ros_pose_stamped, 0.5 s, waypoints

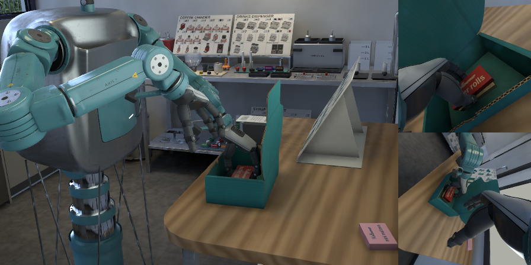R 479 -202 204, 33 -7 -94, 20 98 0, 92, tips 15 -7 125, 21 100 126, 4 100 125. L 505 3 37, 0 0 -100, -100 -6 0, 46, tips 16 -16 125, 21 -76 125, 4 -77 125. Base. Camera 830 -1115 539, -35 88 -31, 93 36 -5
right_pose: {position: {x: 0.4788, y: -0.2018, z: 0.2042}, orientation: {x: 0.099, y: 0.980, z: -0.019, w: 0.172}}
right_gripper: {position: 0.0918}
right_thumb: {thumb_x: 0.0150, thumb_y: -0.0065, thumb_z: 0.1246}
right_index: {index_x: 0.0214, index_y: 0.1002, index_z: 0.1256}
right_middle: {middle_x: 0.0040, middle_y: 0.1004, middle_z: 0.1252}
left_pose: {position: {x: 0.5054, y: 0.0026, z: 0.0374}, orientation: {x: -0.727, y: 0.686, z: 0.002, w: 0.000}}
left_gripper: {position: 0.0457}
left_thumb: {thumb_x: 0.0160, thumb_y: -0.0159, thumb_z: 0.1246}
left_index: {index_x: 0.0210, index_y: -0.0765, index_z: 0.1253}
left_middle: {middle_x: 0.0038, middle_y: -0.0768, middle_z: 0.1253}
base: {forward: 0.0000, left: 0.0000, turn_left: 0.000}

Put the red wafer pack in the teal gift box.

right_pose: {position: {x: 0.4787, y: -0.2019, z: 0.2039}, orientation: {x: 0.099, y: 0.980, z: -0.019, w: 0.172}}
right_gripper: {position: 0.0917}
right_thumb: {thumb_x: 0.0151, thumb_y: -0.0065, thumb_z: 0.1247}
right_index: {index_x: 0.0213, index_y: 0.0999, index_z: 0.1256}
right_middle: {middle_x: 0.0041, middle_y: 0.1006, middle_z: 0.1252}
left_pose: {position: {x: 0.5054, y: 0.0026, z: 0.0374}, orientation: {x: -0.727, y: 0.687, z: 0.001, w: 0.000}}
left_gripper: {position: 0.0566}
left_thumb: {thumb_x: 0.0160, thumb_y: -0.0095, thumb_z: 0.1247}
left_index: {index_x: 0.0211, index_y: -0.0836, index_z: 0.1254}
left_middle: {middle_x: 0.0038, middle_y: -0.0837, middle_z: 0.1255}
base: {forward: 0.0000, left: 0.0001, turn_left: 0.000}
